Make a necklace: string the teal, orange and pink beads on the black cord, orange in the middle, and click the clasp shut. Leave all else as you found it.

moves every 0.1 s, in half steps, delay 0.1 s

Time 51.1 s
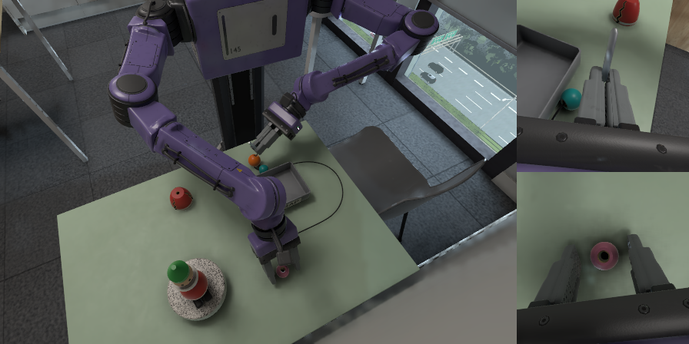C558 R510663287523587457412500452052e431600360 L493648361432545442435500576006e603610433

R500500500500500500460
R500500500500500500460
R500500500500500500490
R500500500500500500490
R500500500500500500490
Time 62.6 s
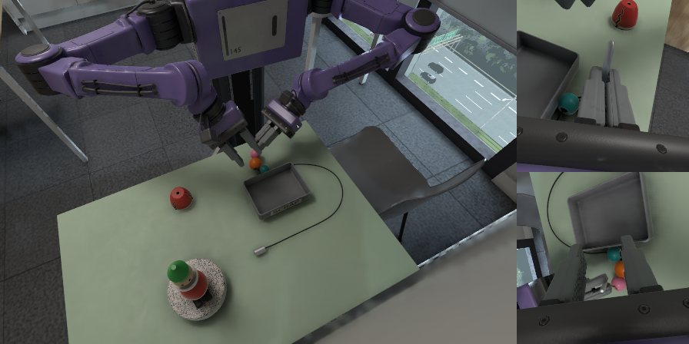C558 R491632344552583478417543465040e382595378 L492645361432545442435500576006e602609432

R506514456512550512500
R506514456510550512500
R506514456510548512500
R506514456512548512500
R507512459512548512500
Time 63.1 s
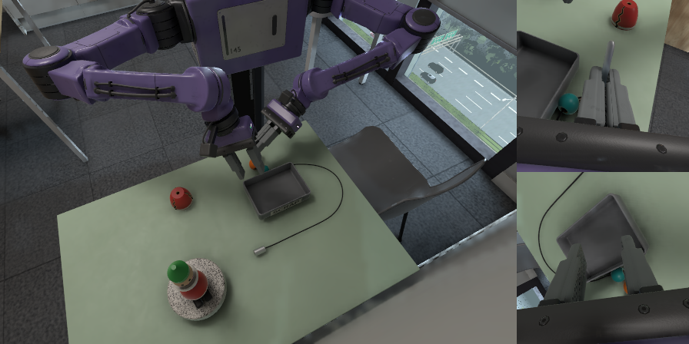C558 R492636335536589471407537500040e391592371 L492645361432545442435500576006e602609433

R507514459512550512500
R506514461512550512500
R504512460512550512500
R504512460512548512500
R506512461512548512500
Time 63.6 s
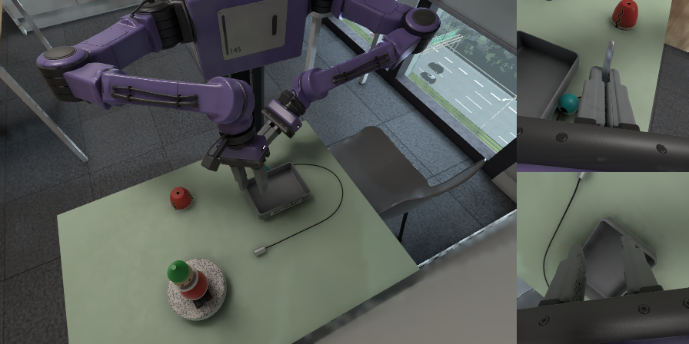C558 R493638327517594470410528534040e403589366 L492645361432545442435500576006e602609433

R506514461512548512500
R507514459512548512500
R507514459510548512500
R508514457510548512500
R510522452510548512500
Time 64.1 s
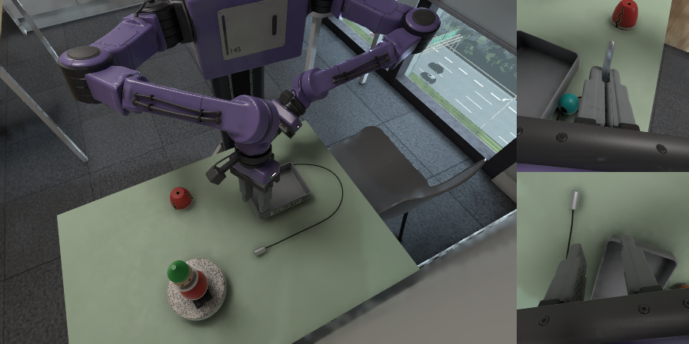C558 R495641319500597475425516564040e416586362 L492645361432545442435500576006e602609433

R515528443510544512500
R517540437506532510500
R517546437504518506500
R515546447501508503500
R511538459
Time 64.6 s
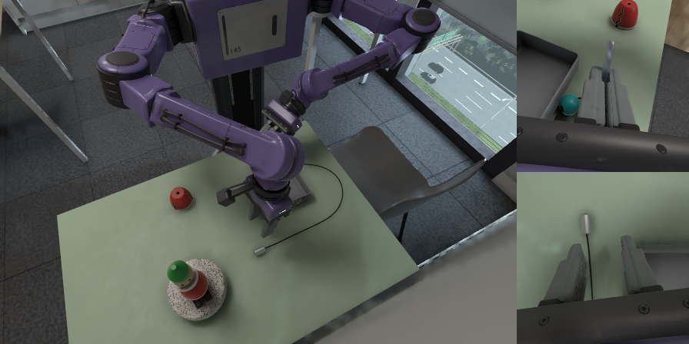C558 R497647307487598484445506583040e433589361 L492645361432545442435499576006e602609433

R506522474
hold
hold
hold
hold
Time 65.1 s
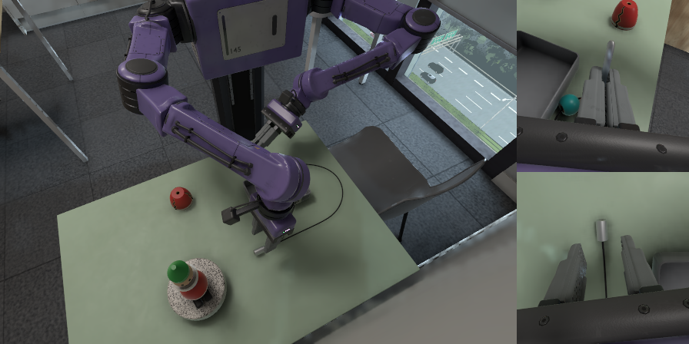C558 R499652302486598484446506584040e439592361 L492645361432545442435499576006e602609433

R496520498502508496487
R495538496503516495500
R493554492503520495500
R493556492503518495500 L500500500
R493548492502512496500
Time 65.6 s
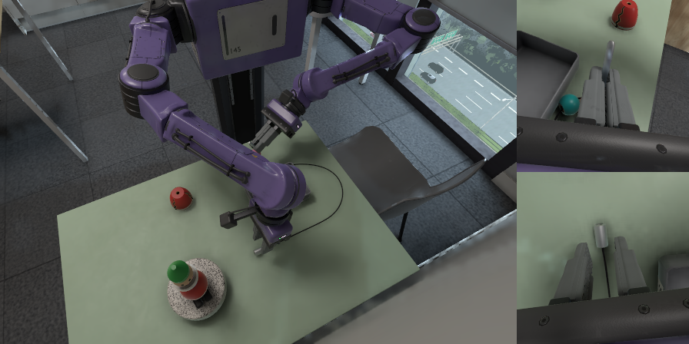C558 R498658301488598486452506588027e439595360 L492645361432545442435500576006e602609433

R495536496
R496524498
R498514499
R498508499
hold
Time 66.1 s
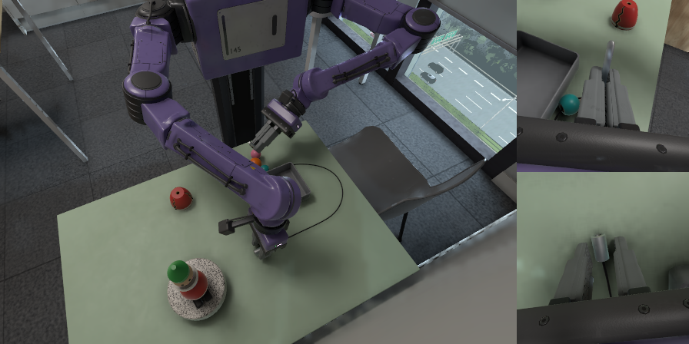C558 R497664300488598487456507590027e439599360 L492645361432545442435500576006e602609433

hold
hold
R500500500500500500473 L495500493503494504500
L489500486510486507500
L483502476516478512500
R500496500 L480502468521472517500
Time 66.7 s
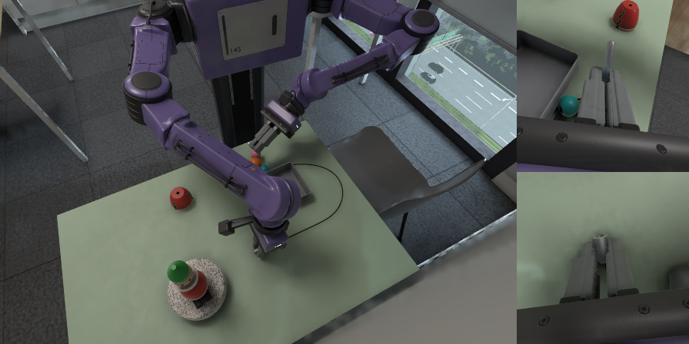C558 R497665300488598487456507590014e439600360 L492645360433545441433497574006e602610432

R500476500 L475504465523468520500
R499450502501502498500 L474504463523464520500
R496428507505510494500 L473504464525464521500
R493418514510520489500 L475502465525464521500
R489434522515528483500 L475502465525464521500
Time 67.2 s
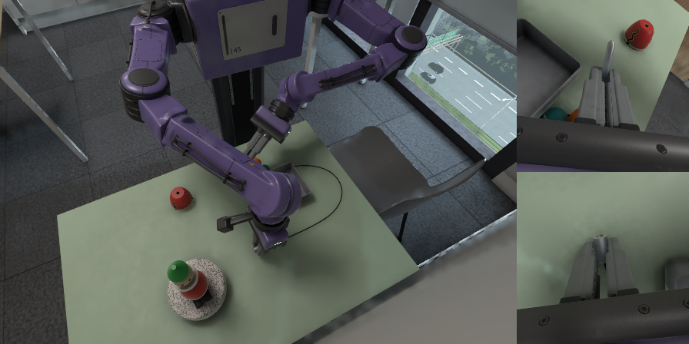C558 R497659300489599488457507590014e438597360 L487646353441547435420477556006e595617426

R488454525517534479500 L475504465525464521500
R487472527519538478500 L475504465525464521500
R487478527520540477500 L475506465525464521500
R489480528520540477500 L475504465526464519500
R489482528520540477500 L475504465526464519500
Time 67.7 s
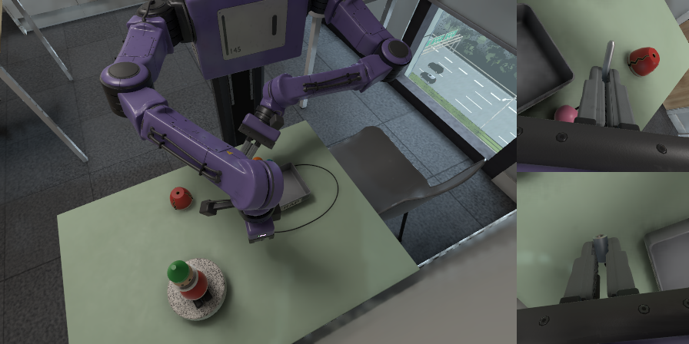C558 R495649305501600500480500598014e430594360 L481647346450552431415457529006e585622419

R488482525520540477500 L474504467526466519500
R488482525520540477500 L474506467523466520500
R490480524519540476500 L477504471521470517500
R490480524519538476500 L479502474517474515500
R490478524519538476500 L485502481514480512500
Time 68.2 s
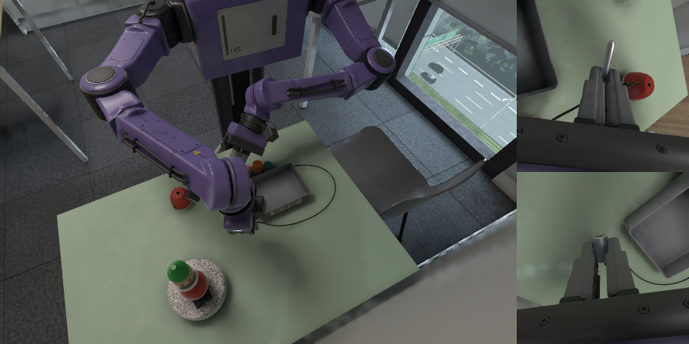C558 R492645310519598510507488599014e419597360 L476648339460558429418443500006e574625414

R490478524521538475500 L488502488511486510500
R489478523520540477500 L493500492506490505500
R489478523520540477500 L497500496
R489478523520540477500
R489478523519540476500 L500500500500500500500
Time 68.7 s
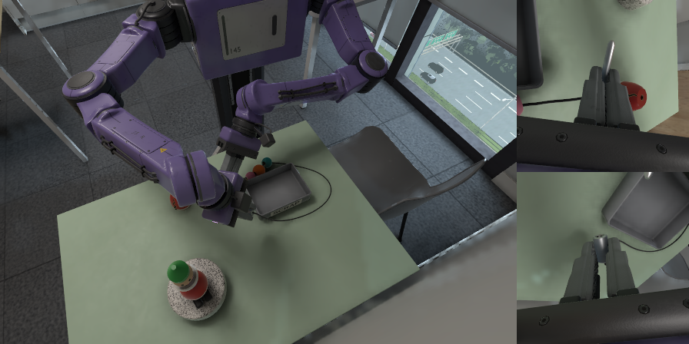C558 R490641315539591515530472591014e407601363 L474649336463561430422439487006e569625412

R489478523519540474500e442532523
R486480524519538476500e439530528
R481490531517532479500e437528534
R475500537512524484500e438522536
R473512538509514491500
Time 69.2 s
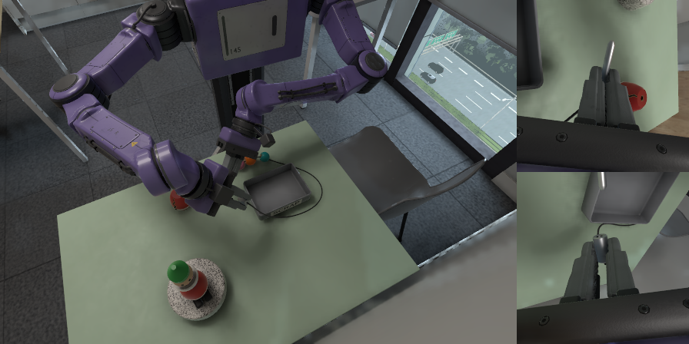C558 R488637320557581513547455576014e395607368 L474649336463561430422439487006e569625411

R474516534
R484514523
hold
R497504505500500500500
R499500502
